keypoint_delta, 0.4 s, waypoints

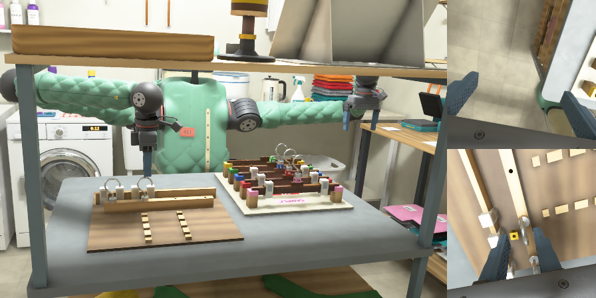R -200 368 1089, 0 100 1, 23 1 -97, 32. L 541 292 1504, 0 100 0, -97 0 -26, 110. Base. Camera 500, 1 26 97, 100 -5 0

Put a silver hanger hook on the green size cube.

R496563497497501498500500499 L500500500 B500500500
